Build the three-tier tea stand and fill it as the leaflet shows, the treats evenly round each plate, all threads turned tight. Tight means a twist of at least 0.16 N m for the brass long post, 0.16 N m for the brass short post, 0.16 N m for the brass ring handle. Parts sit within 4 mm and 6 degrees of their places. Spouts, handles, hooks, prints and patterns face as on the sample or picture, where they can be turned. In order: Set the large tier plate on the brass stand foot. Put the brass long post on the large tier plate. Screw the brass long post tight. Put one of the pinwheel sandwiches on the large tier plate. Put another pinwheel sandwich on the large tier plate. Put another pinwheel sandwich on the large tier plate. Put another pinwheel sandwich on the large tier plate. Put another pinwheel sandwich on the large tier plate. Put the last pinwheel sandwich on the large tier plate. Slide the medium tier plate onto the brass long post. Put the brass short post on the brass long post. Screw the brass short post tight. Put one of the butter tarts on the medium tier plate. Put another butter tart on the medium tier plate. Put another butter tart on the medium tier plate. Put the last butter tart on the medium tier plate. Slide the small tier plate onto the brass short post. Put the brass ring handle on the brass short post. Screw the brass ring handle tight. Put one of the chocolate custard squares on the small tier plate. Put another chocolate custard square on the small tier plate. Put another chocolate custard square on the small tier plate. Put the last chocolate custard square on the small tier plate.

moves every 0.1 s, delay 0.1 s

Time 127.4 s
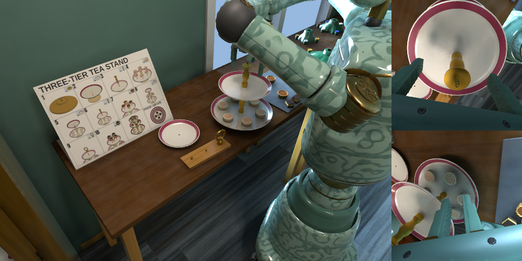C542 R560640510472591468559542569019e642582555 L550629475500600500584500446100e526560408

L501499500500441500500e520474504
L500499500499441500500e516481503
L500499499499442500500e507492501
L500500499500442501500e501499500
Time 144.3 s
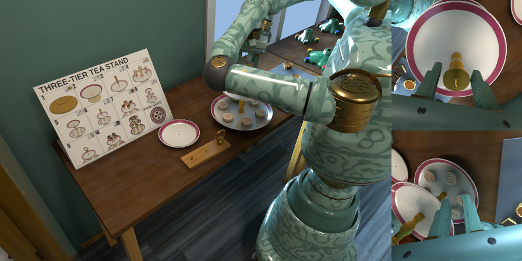C542 R560640510472591468559542569019e642582555 L550630475500600500404500528061e519596412

L500499499500441500523
L500499499500442500500
L500499500500442501500
L501499500500441501500
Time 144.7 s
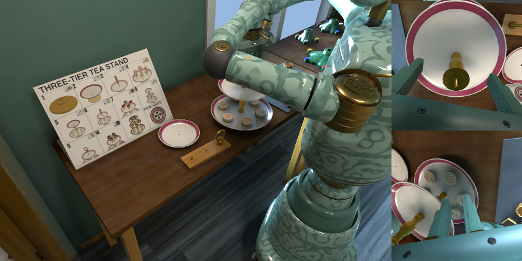C542 R560640510472591468559542569019e642582555 L550630475500600500417500444100e518585410

L501499499500441500500
L500499499500442500500e504480498
L500500500500442500500
L501500500500441500500
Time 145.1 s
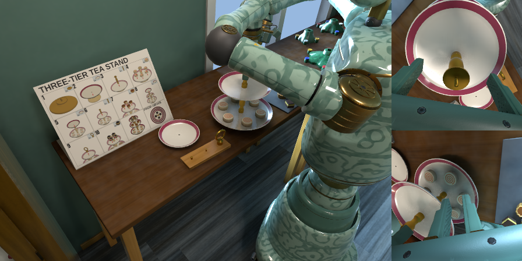C542 R560640510472591468559542569019e642582555 L550630475500600500490500401100e520575408

L501499499500441500500
L501499499500441500500
L500499499500441500500
L500499500499442500500e516472502
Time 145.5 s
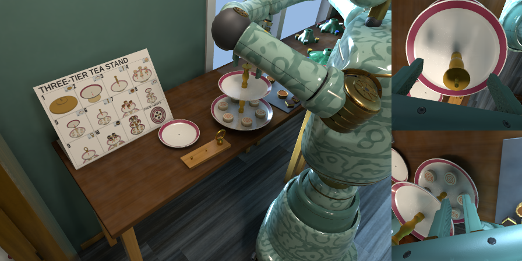C542 R560640510472591468559542569019e642582555 L550630475500600500571500430100e523564408

L501499500499442500500
L501499500500441501500
L501499499500442501500
L500499499500442500500e509489501
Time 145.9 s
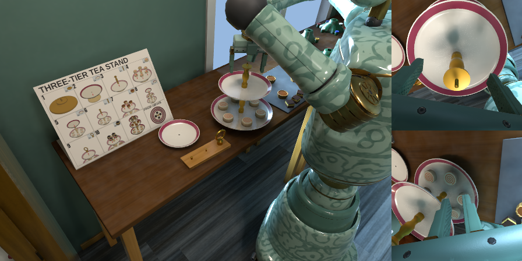C542 R560640510472591468559542569019e642582555 L550630475500600500600500510100e530553409

L500499499500442500500e500500500
L500500500500442500500e499501500
L500500500500441500500e501499500
L501499500500454500500e501499500
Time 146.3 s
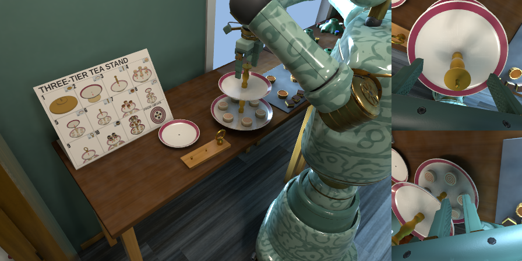C542 R559640510472591468559542569019e642582555 L550630475500600500556500583100e533550409

L501499499500478500500
hold
L500500499500500500500
hold
L500500500500500500460
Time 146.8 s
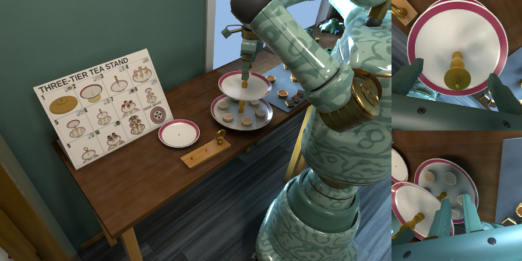C542 R560640510472591468559542569019e642582555 L550630474500600500528500596100e533549409

L500499500500500500460
L500499500500500500460
L501499500500500500460
L501500499500500500460
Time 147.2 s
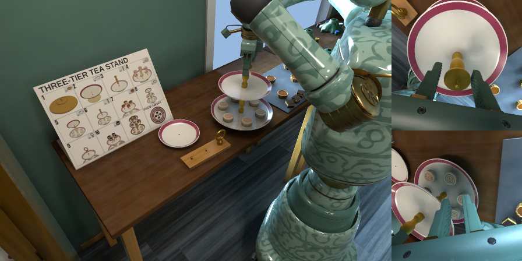C542 R560640510472591468559542569019e642582555 L550630475500600500528500596042e533549409

L501500499500500500490
L501500499500514500490
L501500499500538500490
L501500499500554500500
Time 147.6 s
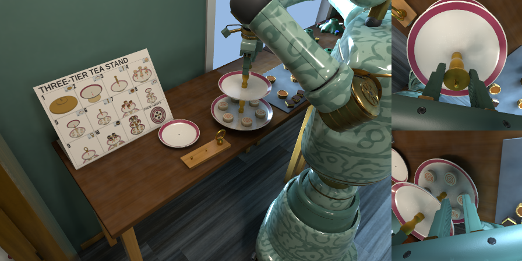C542 R560640510472591468559542569019e642582555 L550630475500600500535500594035e532550409

L501500499500559500500
L501500499500560499500
L501500499500561499500
L501500499500561499500
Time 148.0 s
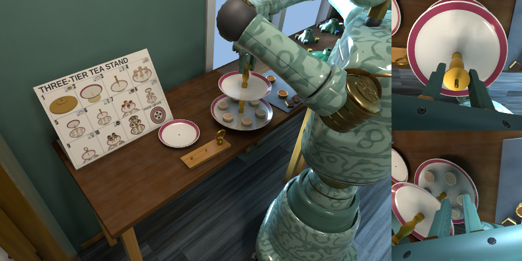C542 R560640510472591468559542569019e642582555 L550630475499600500593501536035e525561408

L500500499501560499500
L500500499501559499500
L500500499500560499500
L500500499499560499500
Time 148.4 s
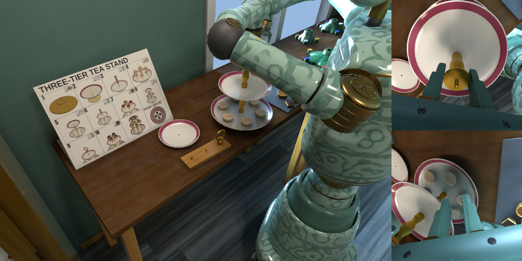C542 R560640510472591468559542569019e642582555 L550630475499600500586501450035e520572408

L500501499499560499500
L500501499499559499500
L500501499499559499500
L500501499499560499500e499528504
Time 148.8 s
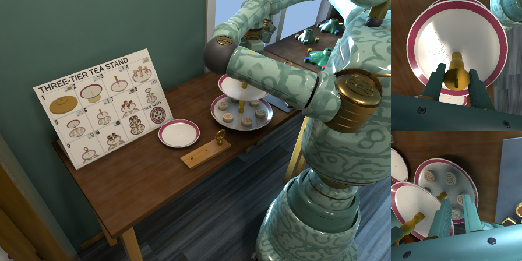C542 R560640510472591468559542569019e642582555 L550630475499600501515501401035e518583409

L500501499499560499500
L500501499500560500500
L500501500500560500500
L500501500500559499500e502515503
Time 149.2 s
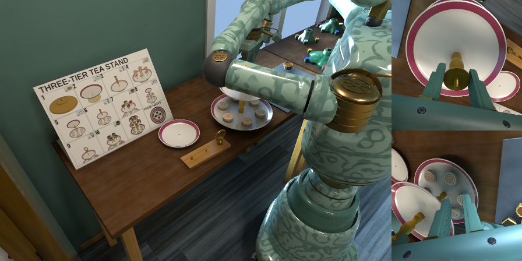C542 R560640510472591468559542569019e642582555 L550630474500600500432500427035e518594411

L500501500500559499500e500506500
L500501500500559499500e500503500
L500501500500560499500e500503500
L500501500500553499500e500502500
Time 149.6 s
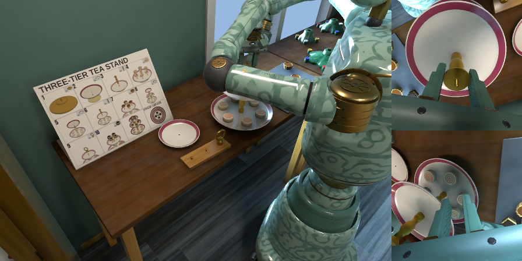C542 R560640510472591468559542569019e642582555 L550630474499600500400499507035e519597412

L501501500500540499500e500501500
L501501500500531499500
L501501500500528499500
L501501500499528499500
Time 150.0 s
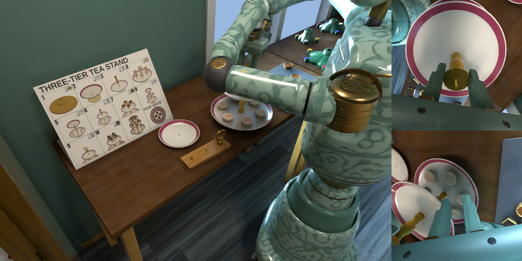C542 R560640510472591468559542569019e642582555 L550630475499600500424499565035e519598412

L501501500499528499500
L501501500499523499500
hold
L501501500500504500500
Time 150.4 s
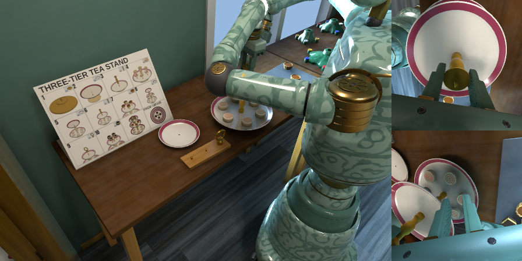C542 R560640510472591468559542569019e642582555 L550630475500600500454500589035e520602413

hold
hold
L501501500500501500517
hold
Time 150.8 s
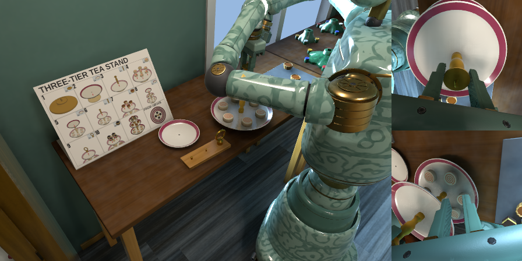C542 R560640510472591468559542569019e642582555 L550630475500600500456500590035e520602413

hold
hold
L501492499
L500480499
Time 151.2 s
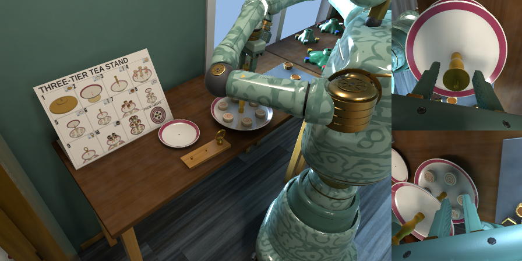C542 R560640510472591468559542569019e642582555 L550630475500600500456500590052e520602414

L500471499
L500467498
L496473487
L490486470
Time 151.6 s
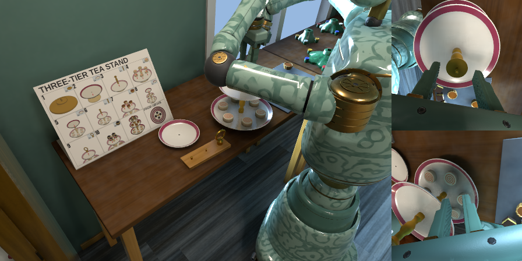C542 R560640510472591468559542569019e642582555 L550620474500600500457500590052e520592413

L486496457e482492458
L484500450
L483502447
L484503447
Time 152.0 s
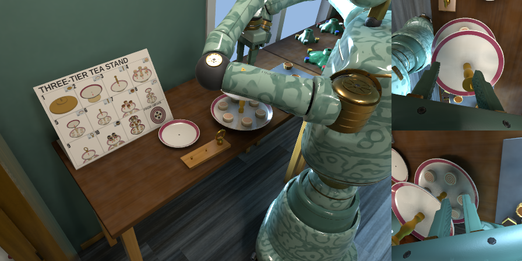C542 R559640510472591468559542569019e642582555 L544616458500600501457499590052e513588397

L484504447
L483504447
L483505447
L483505447
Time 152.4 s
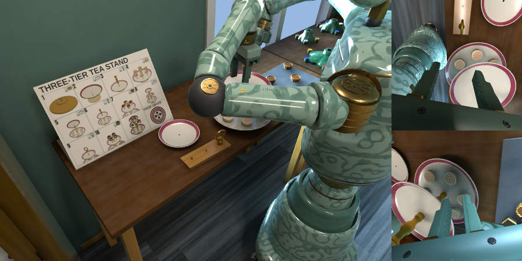C542 R560640510472591468559542569019e642582555 L536618436500600501457499590052e509590373

L486504454
L489503465
L494502478
L497501490
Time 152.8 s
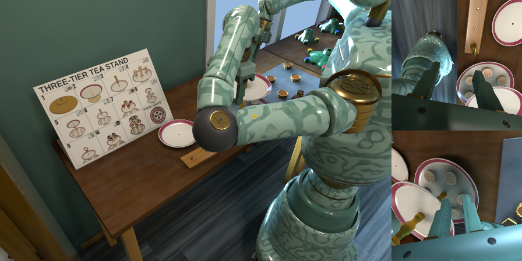C542 R560640510472591468559542569019e642582555 L529619417500600501457499590052e512593351

L499500498499500500500
L500500500
hold
R500497499 L501498500
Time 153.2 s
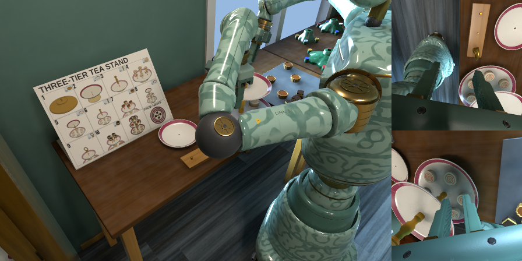C542 R560640510472591468559542569019e642582555 L529620414500600500457500590052e513593349

R501490499e501498500 L501491499e503488498
R501482500e503496499 L501482499e505478496
R501475500e503492498 L502475499e506473497
R501474499e502489497 L502474500e505473498
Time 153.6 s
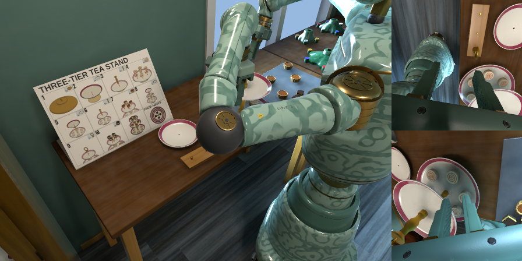C542 R559635510472591468559542569019e642581555 L529616414500600500457500590052e514588348

R500475500e502486497 L500475500e505476499
R500478500e502486497 L500478500e504479500
R500480500e501487497 L500480500e504482500
R500483500e501489497 L500482500e504484500
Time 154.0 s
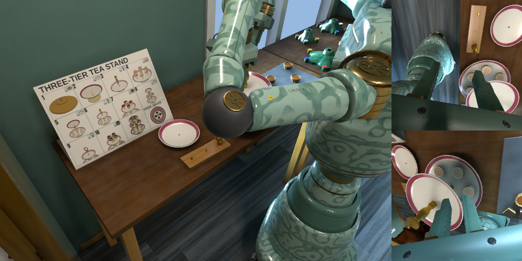C542 R560624510472591468559542569019e643575553 L529605414500600500457500590052e516577348

R500487500e501491497 L499487500e503488500
Re501499499
R500500500
hold
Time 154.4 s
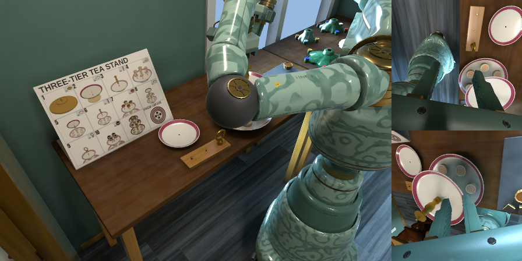C542 R560619510472591468559542569019e643572552 L529600414500600500456500590052e518572348

R500498500500500500500
hold
R502500500500500500537
R508510500502500498500
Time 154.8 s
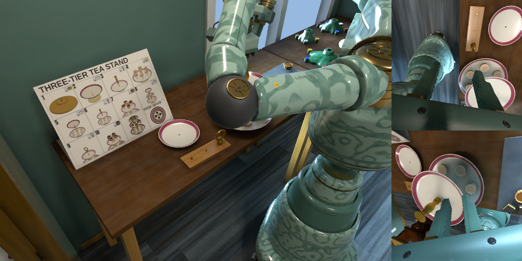C542 R560619510472591468559542569019e643573552 L529600414500600500457500590052e517572348

R517521501504500497500
R527531501506500495500
R533539501507500494500
R535542501508500494500
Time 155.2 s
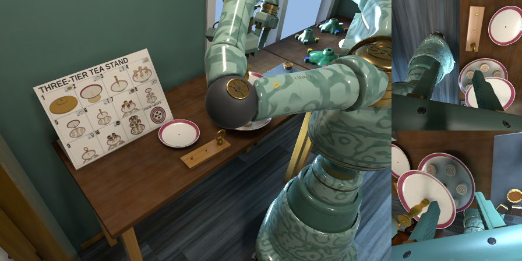C542 R566628510477593473561536571056e646575553 L528600414500600500457500590052e518572348

R536543501508500493500
R536543501508500493500
R536543501508500493500
R535542501508500493500
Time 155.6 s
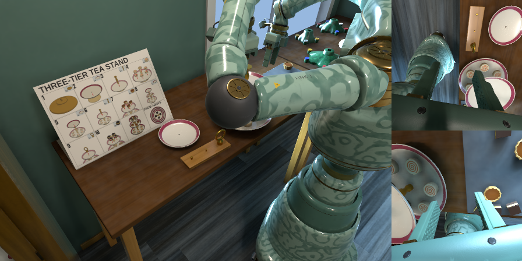C542 R581647511486598484564521574056e652580553 L529600414500600500457500590052e518572348

R535541501508500493500
R533539501508500493500
R529536501507500494500
R520530500504499496500
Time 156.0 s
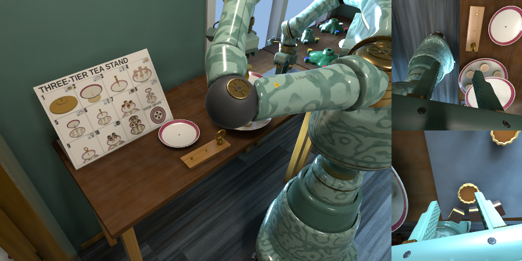C542 R596665511496600496566506575056e655587552 L529600414500600500457500590052e518572348

R511523500502499498500
R504512500501500500500
hold
hold
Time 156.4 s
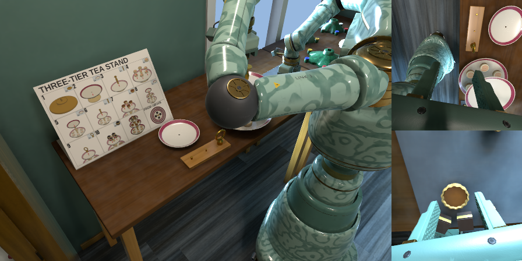C542 R602675511500600500565500576056e655591551 L529600414500600500457500590052e518572348

R500503498500505500500
R500508496500509500500
R500511497500507500500
R500511499
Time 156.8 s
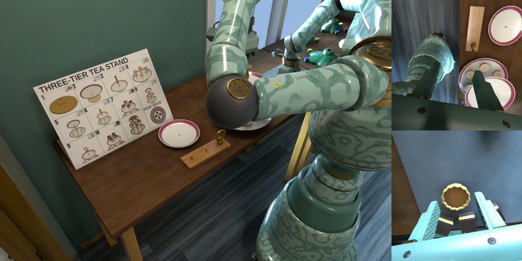C542 R602677510500600500570500571056e654593551 L529600414500600500457500590052e518572348

R501511500
R501509500500500500497
R500506500
hold
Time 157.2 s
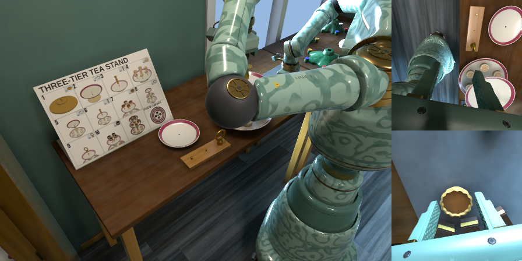C542 R602682510500600500572500569054e653595550 L529600414500600500457500590052e518572348

R500500499500500500497
hold
R501500500500500500497
hold
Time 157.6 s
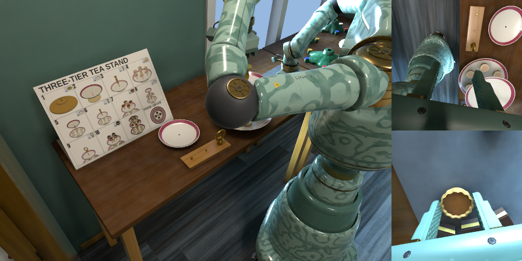C542 R601683510500600500572500569050e653596550 L529600414500600500457500590052e518572348

R500499500500500500497
hold
hold
hold
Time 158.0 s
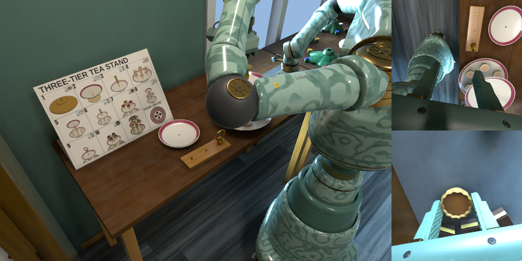C542 R602683510500600500572500569045e653595550 L529600414500600500457500590052e518572348

hold
R500500500500500500497
R500500500500500500496
hold
hold
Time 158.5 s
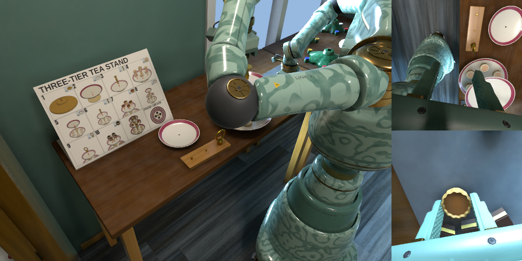C542 R601683510500600500572500569041e653595550 L529600414500600500457500590052e518572348

hold
R499488500500499500500
R496475501e499485503
R487468503500498500500
R477467504500496500500
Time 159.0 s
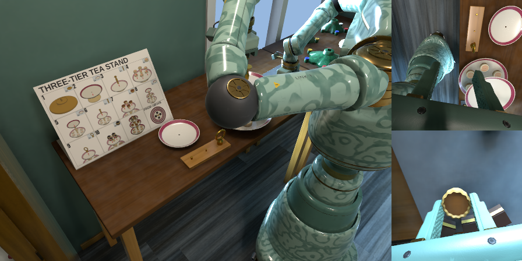C542 R601677510500600500571500570041e653592551 L529600414500600500457500590052e518572348

R468465506500494500500
R464463508500494500500
R463462507500494500500
R463462507500494500500
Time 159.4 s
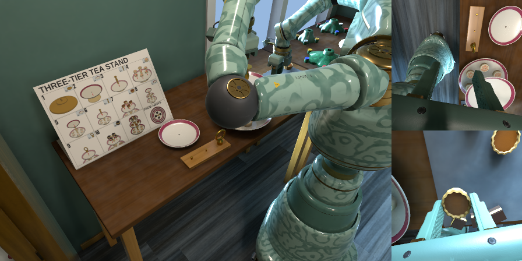C542 R588662513500600500566500575041e646585552 L528600414500600500457500590052e518572348

R462463507501494500500
R461464505501493500500
R461467496500493500500
R461472486500493500500
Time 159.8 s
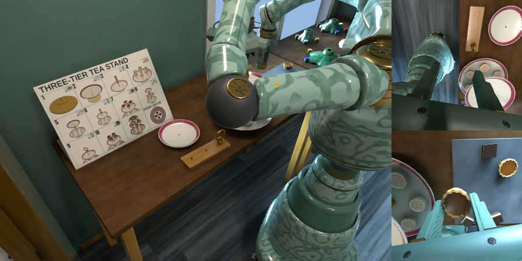C542 R572646516500600500558500581041e634578550 L529600414500600500457500590052e518572348

R463482473500493500500
R467491462500493501500
R470496456500493501500
R472498455500493501500
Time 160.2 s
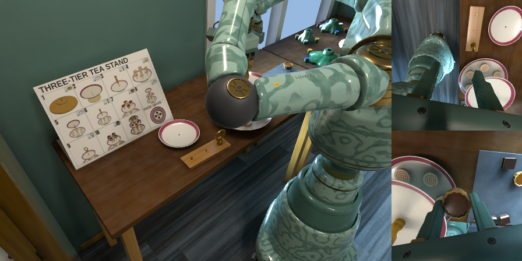C542 R556638505500600500549500587041e617573544 L528600414500600500457500590052e518572348

R472500455500494500500
R472501455500494500500
R474502457500494501500
R478505463500495501500
